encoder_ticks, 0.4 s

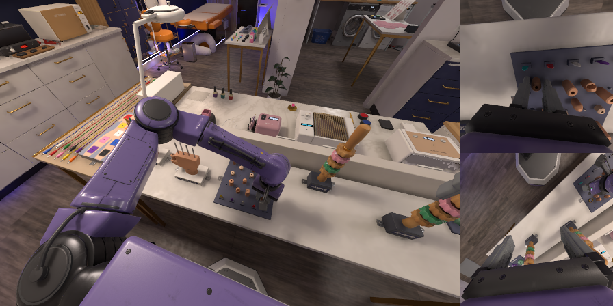R joints 168 69 57 117 66 154 -166, 320 -300 395, 0 0 -100, 50 87 0, 94. L joints 103 15 64 103 -60 -77 93, 414 -7 32, 0 0 -100, 22 98 0, 28. Torso joints 687. Base. Camera 123 26 619, 61 22 -76, 34 -94 0
3964,2836,2692,3378,2803,3805,156,94,3225,2215,2775,3225,1364,1169,3110,28,687,0,0,2048

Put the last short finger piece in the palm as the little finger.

3964,2836,2692,3378,2803,3805,156,94,3224,2214,2774,3224,1365,1169,3110,10,687,0,0,2048
